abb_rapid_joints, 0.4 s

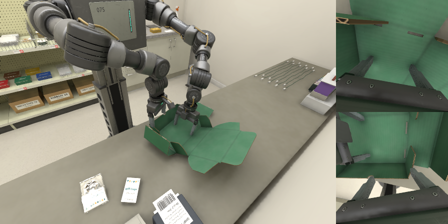R joints 90 4 -116 95 -61 -1 -17, 469 -32 98, -1 6 -100, 30 -95 -6, 98. L joints 73 14 -102 71 -57 -4 62, 557 76 17, 3 -23 -97, 100 10 0, 99. Torso joints 870. Camera 883 -397 630, -52 54 -66, 69 72 4
T_ROB_R: MoveAbsJ [90.2,4.0,-115.6,94.8,-61.0,-1.2,-17.2], vmax, fine, tool0;
T_ROB_R: g_MoveTo 97.9;
T_ROB_L: MoveAbsJ [73.0,13.6,-102.3,71.2,-57.4,-4.3,61.6], vmax, fine, tool0;
T_ROB_L: g_MoveTo 99.4;
Set_torso [869.7];

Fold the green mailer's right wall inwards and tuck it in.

T_ROB_R: MoveAbsJ [91.0,4.2,-120.0,91.5,-55.4,1.4,-38.0], vmax, fine, tool0;
T_ROB_R: g_MoveTo 98.0;
T_ROB_L: MoveAbsJ [72.2,13.4,-102.8,70.5,-56.4,-4.9,61.0], vmax, fine, tool0;
